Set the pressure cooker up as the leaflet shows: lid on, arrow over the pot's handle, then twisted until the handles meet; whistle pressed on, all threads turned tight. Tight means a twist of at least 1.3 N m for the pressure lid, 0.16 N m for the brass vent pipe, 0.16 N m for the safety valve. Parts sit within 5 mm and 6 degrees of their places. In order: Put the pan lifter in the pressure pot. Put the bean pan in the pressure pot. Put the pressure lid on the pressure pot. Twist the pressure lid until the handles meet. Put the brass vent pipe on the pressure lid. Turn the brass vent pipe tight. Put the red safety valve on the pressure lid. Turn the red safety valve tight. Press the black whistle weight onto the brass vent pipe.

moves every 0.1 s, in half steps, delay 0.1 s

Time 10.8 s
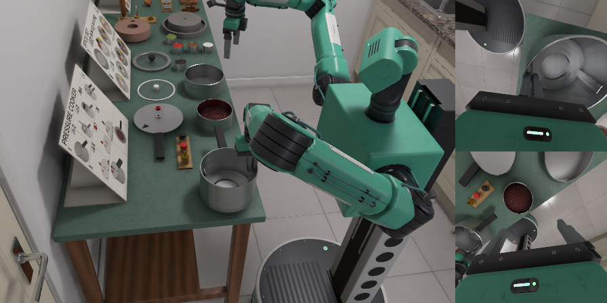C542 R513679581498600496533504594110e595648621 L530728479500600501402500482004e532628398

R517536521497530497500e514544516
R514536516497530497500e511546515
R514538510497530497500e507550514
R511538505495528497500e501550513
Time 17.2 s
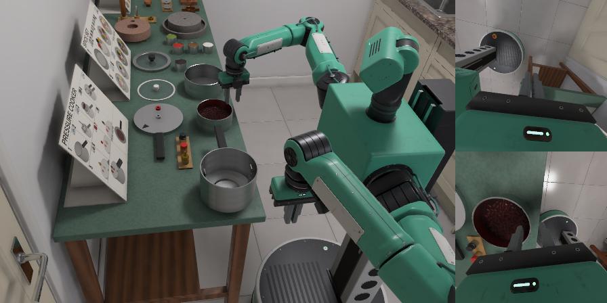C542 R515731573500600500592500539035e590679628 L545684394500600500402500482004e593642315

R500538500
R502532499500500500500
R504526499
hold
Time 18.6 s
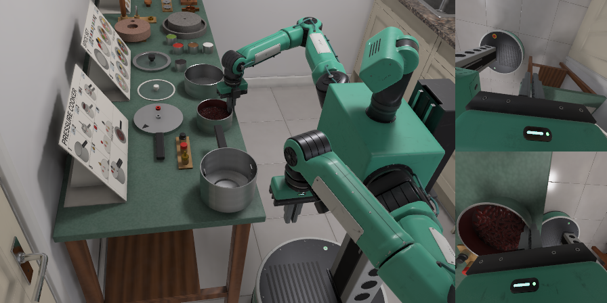C542 R514740574500600500592500539003e590679628 L545684395500600500402500482004e592642316

R502462499
R499432498
R500406494500498502500
R499396479499492504500
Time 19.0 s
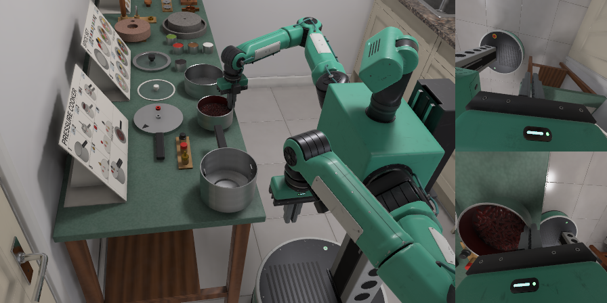C542 R514731573501600500592499539003e589679627 L545684395500600500402500482004e593642316

R499402463500484502500
R496420441500472502500
R494434424500464502500
R496450412500458502500
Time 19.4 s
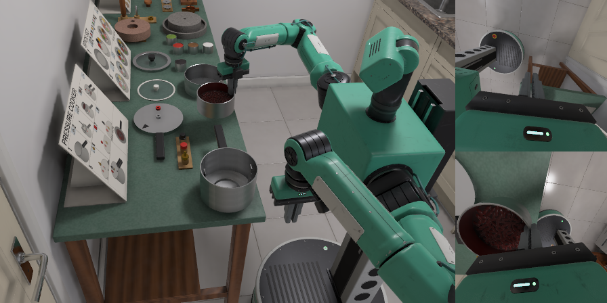C542 R514712564501600501585499553003e575682625 L545684395500600500402500482004e592642316

R497464404498456501500e398512470
R497474400498454501500e400506462 Le500498500
R497478400497454503500
R497484398498452501500e398498447
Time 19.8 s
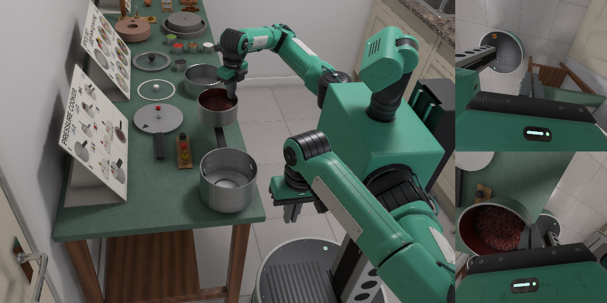C542 R513706544501600501563498578003e553685617 L545684395500600500402500482004e593642316

R497488400498452501500e410480446 Le500500500
R497494400498454501500e421462445
R498498401496456501500e426466442
R498500401496454501500e428464434
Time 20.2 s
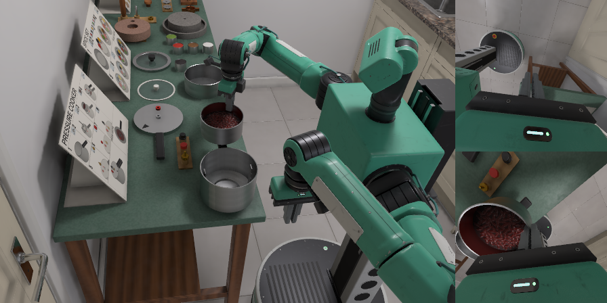C542 R511705523501600502532498595003e534679604 L545684394500600500402500482004e593642316

R497504400496454501500e431470431
R496504402496454501500e432482425
R497504406496456501500e437492422
R498502427496466501500
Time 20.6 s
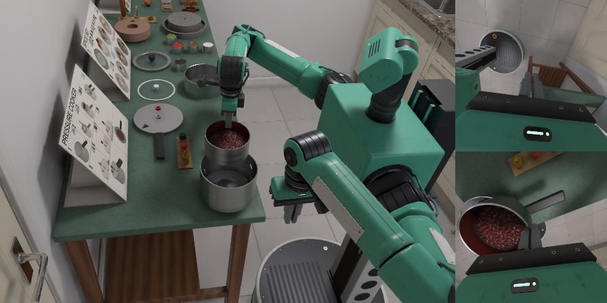C542 R510706502500600501497499600003e519674588 L545684394500600500402500482004e593641316

R500500451498478501500
R502498478498490500500
hold
R501496502496500499500
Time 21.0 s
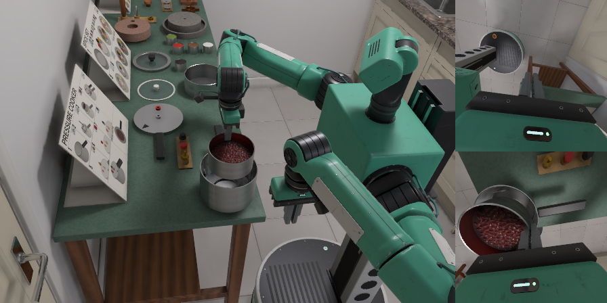C542 R509707492500600502483498599003e514674582 L545684394500600500402500482004e593642316

hold
R502498500
R500504498496500501500
R497512497494502500500
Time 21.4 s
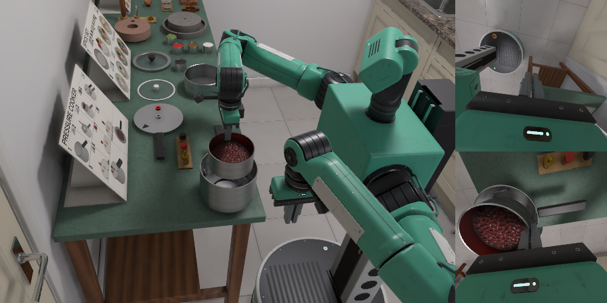C542 R509707493500600501483499599003e515674582 L545684394500600500402500482004e593642316

R496516499
R498518501
R500522500
R502530499
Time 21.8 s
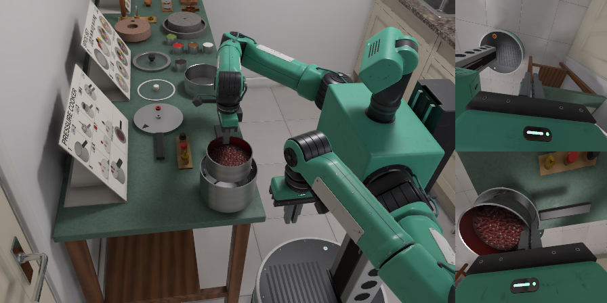C542 R508712492500600499484500599003e515677583 L545684394500600500402500482004e593642316

R504548499
R504566501
R504576499
R504572499e505536505
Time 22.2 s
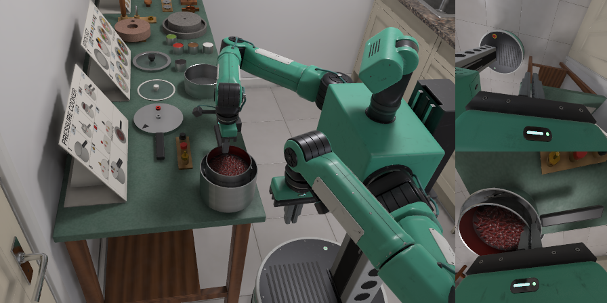C542 R508725492500600500484500599003e515685584 L545684394500600500402500482004e593642316

R504554499e504522501
R504532499498498500500
R502512499
hold
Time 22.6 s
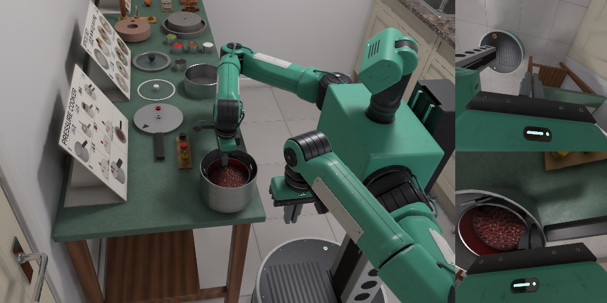C542 R508736492500600500483500599003e516689584 L545684394500600500402500482004e593642316

hold
hold
R502496500
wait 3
R502498500500500500510
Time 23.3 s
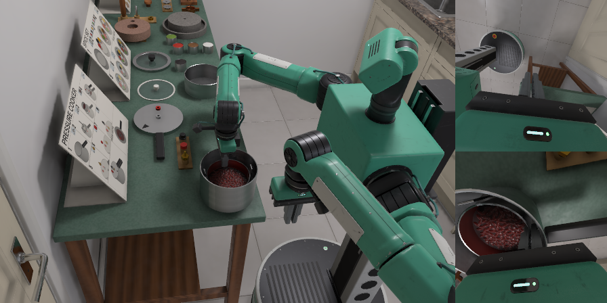C542 R508736492500600500483500599003e515689584 L545684394500600500402500482004e593642316

R502498500500500500505
hold
hold
hold
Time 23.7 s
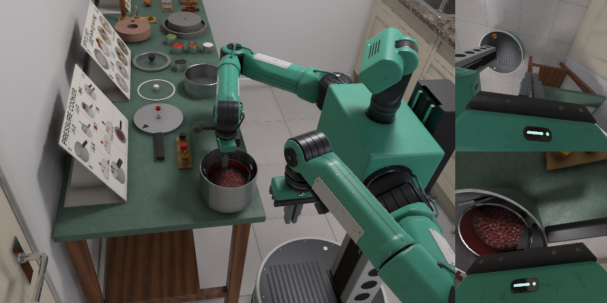C542 R508736492500600500483500599006e515689584 L545684394500600500402500482004e593642316

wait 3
R501500502
R501500504
hold
hold
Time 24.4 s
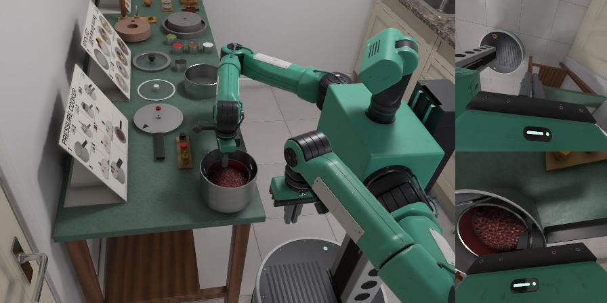C542 R508736492500600500483500599006e516689584 L545684394500600500402500482004e593642316

R502482500
R502460500
R502426500502500500500
R500398500
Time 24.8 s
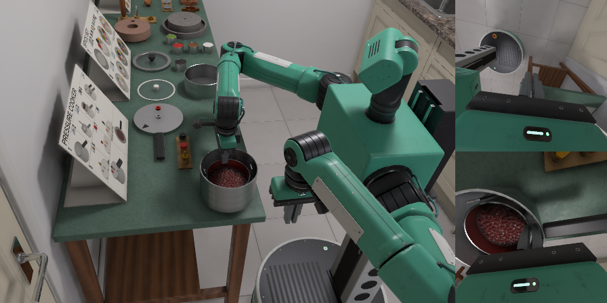C542 R508728492500600500483500599006e515685584 L545684394500600500402500482004e593642316

R498382501500502500500
R490388508500508500509e503432497
R463440532500530498500e518452519
R434498556500552498512
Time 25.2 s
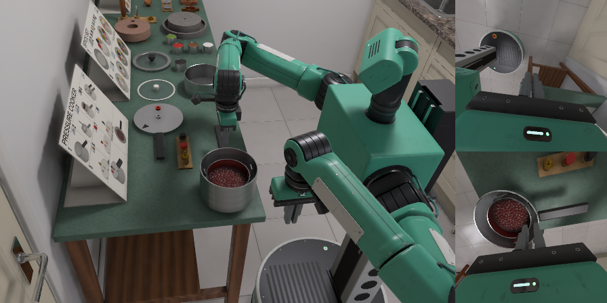C542 R505707494500600500493500600015e516673585 L545684394500600500402500482004e593642316

R416538571500564500500
R409550574501568502509
R409552574501570502500
R411552574502570500508
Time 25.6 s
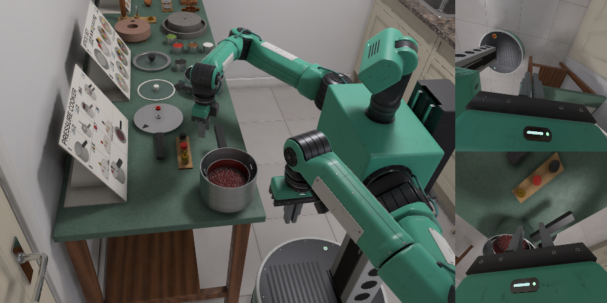C542 R486716510501600500541500591033e523678593 L545684394500600500402500482004e593642316

R409554576501570502500
R409554574501570502509e511516513
R409554574501570502500
R409552572501568502508
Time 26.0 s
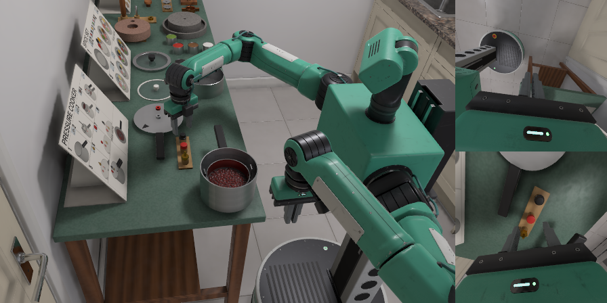C542 R466728526501600500581499559050e525682597 L545684394500600500402500482004e593642316

R415550567501566502500
R427544560501558502500
R445530544501542502500
R469518525501524502500
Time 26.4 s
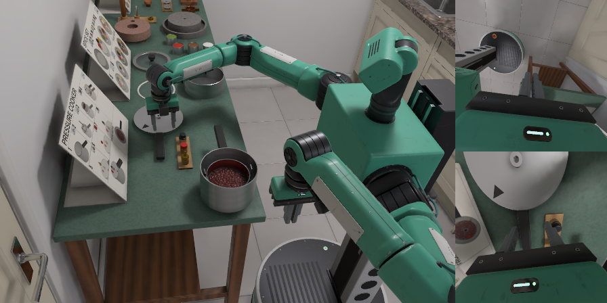C542 R450737539501600500598499521058e524686595 L545684394500600500402500482004e593642316

R487508511501512502500
R497502503501504502503
hold
hold
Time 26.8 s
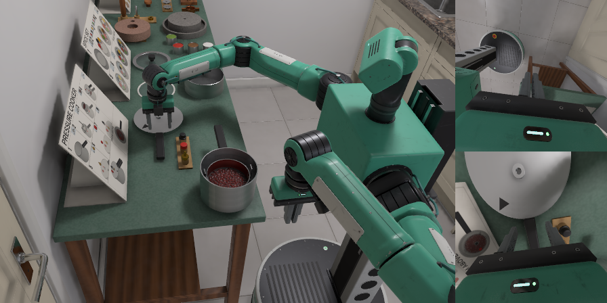C542 R448738540500600501599500516061e524686595 L545684394500600500402500482004e593642316

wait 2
R499508498
R497520495
R497528495
R499528498
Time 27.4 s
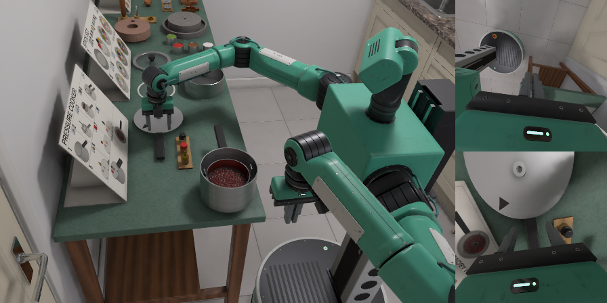C542 R448741540500600501599500516061e523687594 L545684394500600500402500482004e593642316

R500528500
R502530500
R504528499
R502520499
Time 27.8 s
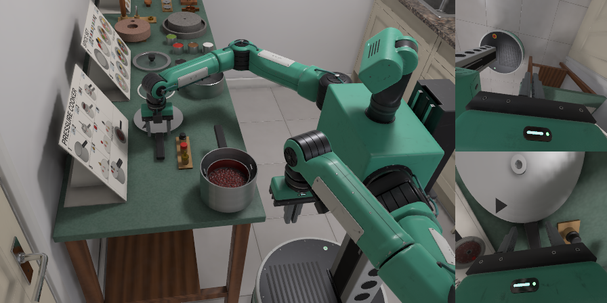C542 R447748540500600501599500516061e523690594 L545684394500600500402500482004e593642316

R502508500
R502502500
hold
hold
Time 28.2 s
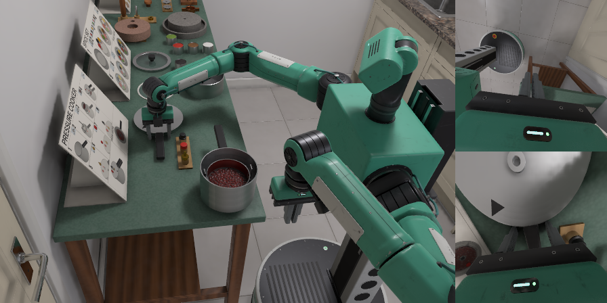C542 R447750539500600501599500516061e523691594 L545684394500600500402500482004e593642316

R502498499500500500460
R502498499500500500460
R502498500500500500460
R502496500500500500469
R502494500
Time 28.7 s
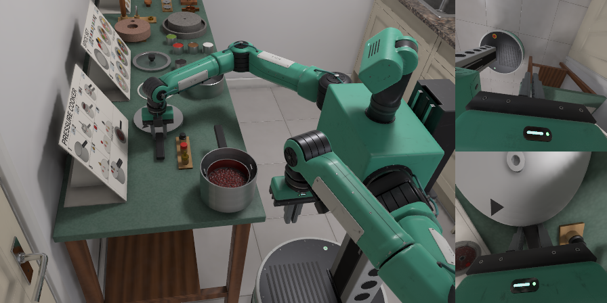C542 R447750539500600501599500516030e523691594 L545684394500600500402500482004e593642316

R502480500
R502460500500502500500
R505430495500506500500
R509408490501512502500e496460499
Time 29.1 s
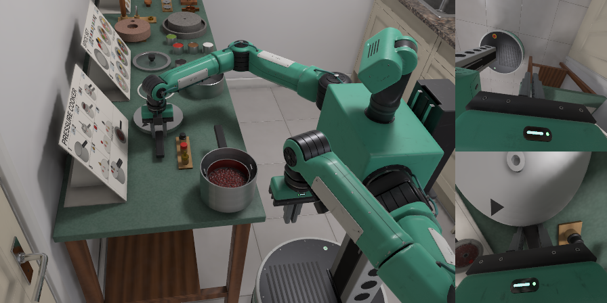C542 R447745539501600500599500514030e523688594 L545684395500600500402500482004e593642316

R518404480501528502500
R529412468502544500500
R537432460502556500500
R540454455502564500500
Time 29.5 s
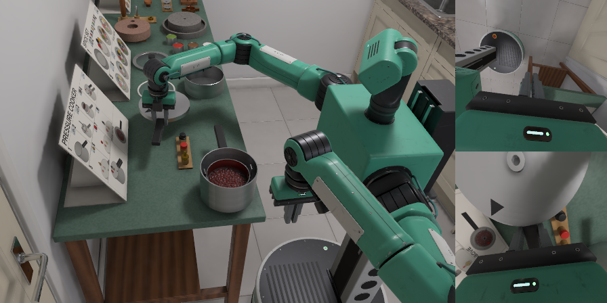C542 R452727534499600500599501489030e523681594 L545684394500600500402500482004e593642316

R541464453500566500500
R543464451500566500500
R545466452502566499500
R543468451502566499500
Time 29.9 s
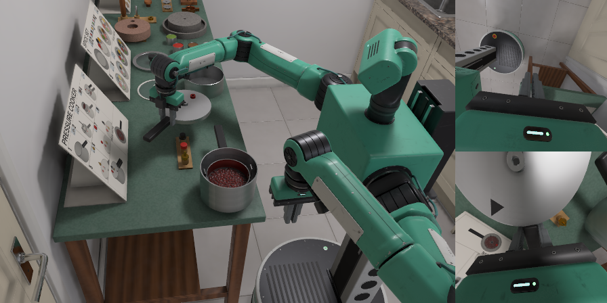C542 R460719524499600500581500442030e522679593 L545684394500600500402500482004e593642316

R545472452502568499500
R546480450502568500500e486484482
R546488448500566500500e486488482
R548492448500566500500e486488480
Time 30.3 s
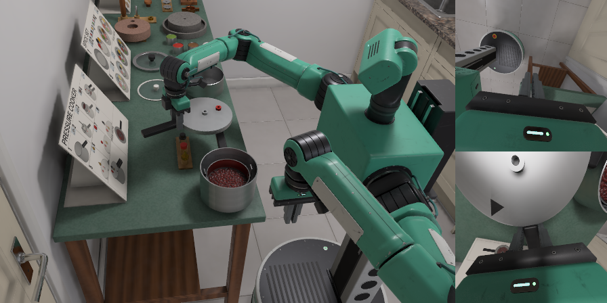C542 R469715514499600500542501409030e520676590 L545684394500600500402500482004e593641316

R550496449500568498500
R549496446500566498500
R549496446500566498500
R551498447500566498500
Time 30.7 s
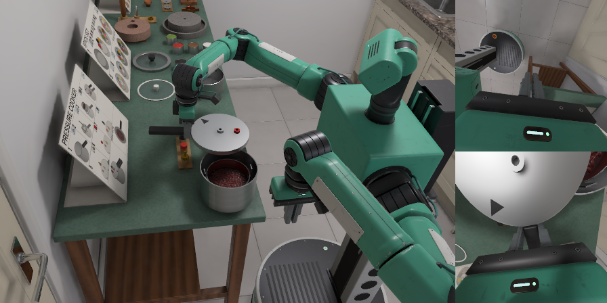C542 R479715502499600500492500400030e517674585 L545684394500600500402500482004e593642316

R548498450500562498500
R542498457500554498500
R528496470500538498500
R519496480499524498500
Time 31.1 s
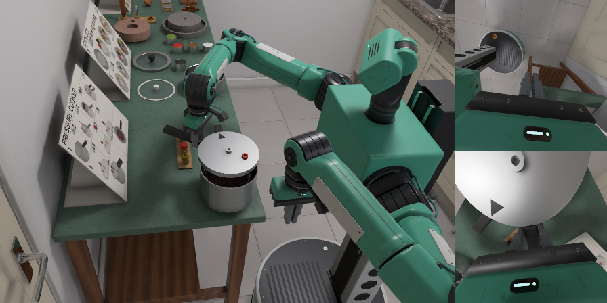C542 R488715492499600501450500413030e513673580 L545684394500600500402500482004e593642316

R510496492499512498500
hold
hold
hold
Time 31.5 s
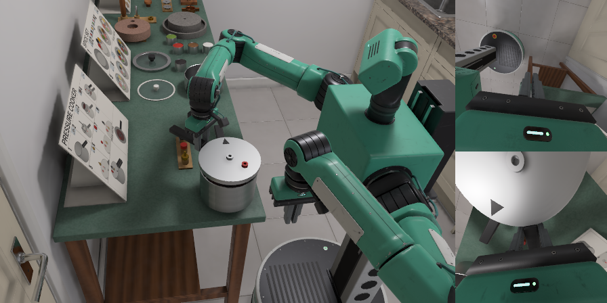C542 R489715491500600501444501417030e513672579 L545684394500600500402500482004e593642316

R507496496501500504500
R512496495504500509500
R514496493507498512500
R511496497509498513500
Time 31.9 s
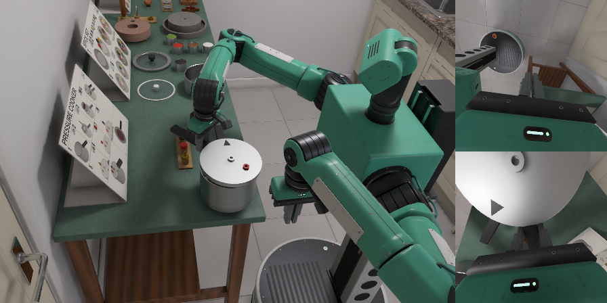C542 R491715489493600504444500417030e512671578 L545684394500600500402500482004e593642316

R509498498507500512500
R504498501506500510500
R497498505
R490498508
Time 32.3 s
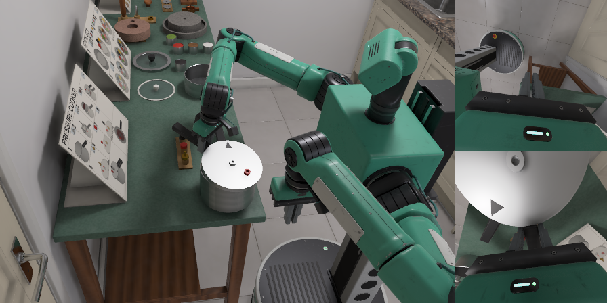C542 R491715489486599510444500417030e511669576 L545684394500600500402500482004e593642316

R487504511497500495500
R489510510496500493500
R494516507494500492500
R497520505494500490500e503512511
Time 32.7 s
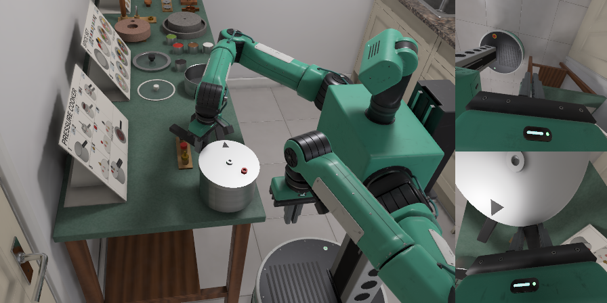C542 R489718491491599506444500417030e512672578 L545684394500600500402500482004e593642316

R497522505492502490500
R499520504494500492500
R501514502496500493500
R504508501497500495500
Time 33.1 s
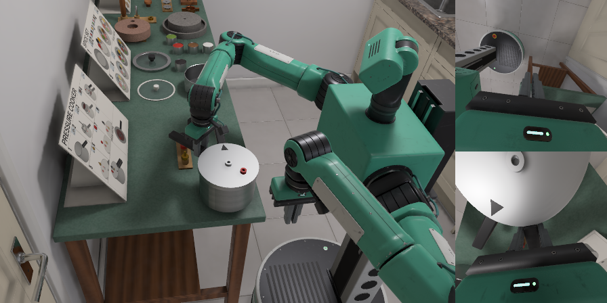C542 R488723491499600501444500417030e513675580 L545684394500600500402500482004e593642316

hold
R504502501502500500512
hold
R504498501502500500500
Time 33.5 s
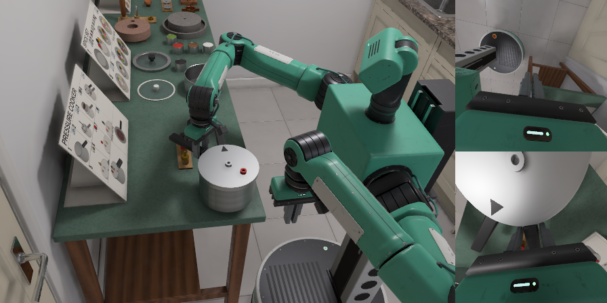C542 R489723491499600500444500417042e513676580 L545684394500600500402500482004e593642316

hold
hold
hold
R506500510500510500518
R512500519500522500538
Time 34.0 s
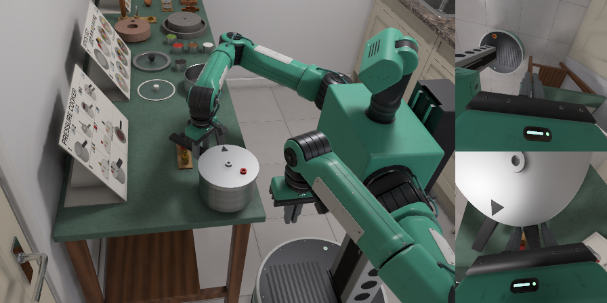C542 R489723491499600501442500419050e513676581 L545684394500600500402500482004e593642316

R518500527498530500500
R521498530498536500526
R525498531500538500500
R528500530502538499508
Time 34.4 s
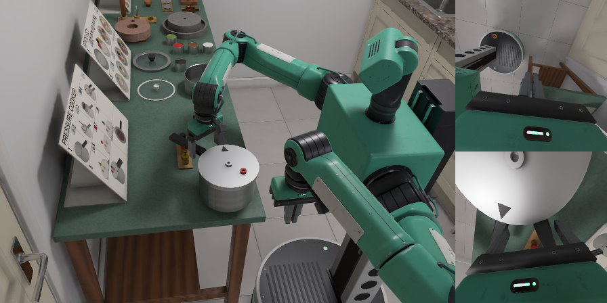C542 R493724497499600500423499436098e518676587 L545684394500600500402500482004e593642316

R530500528502538499500
R530500526500538500500
R530498522500534500500
R524500519500528500500
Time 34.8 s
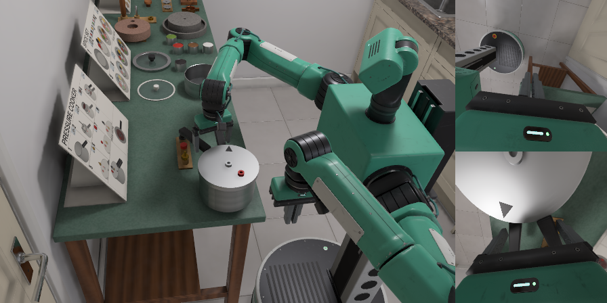C542 R499724503500600500409500460106e522676592 L545684394500600500402500482004e593642316

R514512510500514502500
R503522503499502504494
R498524500499498506500
R500518500496498507482e506504508
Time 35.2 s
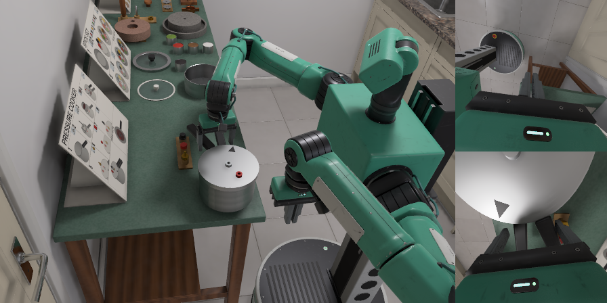C542 R500728504497600499406497465100e523678594 L545684394500600500402500482004e593642316

R500510500496500509500
R502504500495502511482
R508500502495508511500
R510500502497512512482
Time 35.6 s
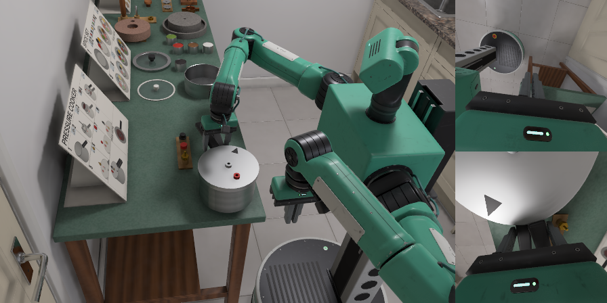C542 R500729504490599496406489468065e525678597 L545684394500600500402500482004e593642316

R517498506498516508500
R517498504499516504481
R519498505500514502500
R516496502500512502500
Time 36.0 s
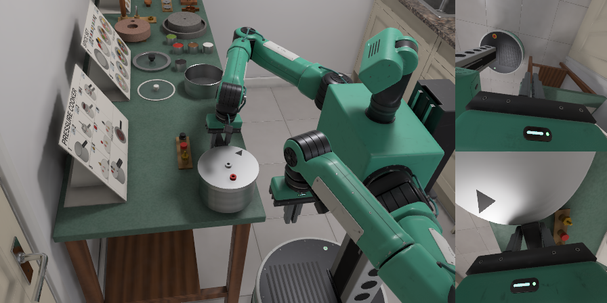C542 R504729505488599498403487478037e527678598 L545684394500600500402500482004e593642316

R512496501499510504500
R509498498499508504500
hold
R503498497499504506504
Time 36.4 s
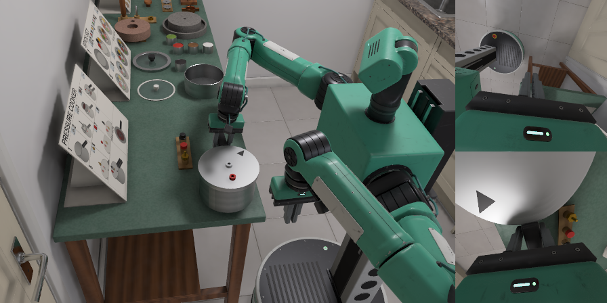C542 R505729506489599499402489483037e527678598 L545684395500600500402500482004e593642316

hold
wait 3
R502498499500500500500
hold
hold
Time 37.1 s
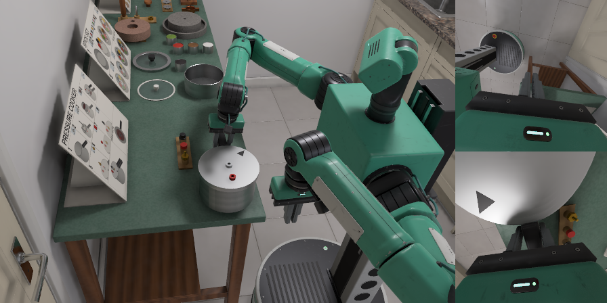C542 R505729506491600499402491483036e526678597 L545684394500600500402500482004e593642316

hold
R502498500500500500500
hold
hold
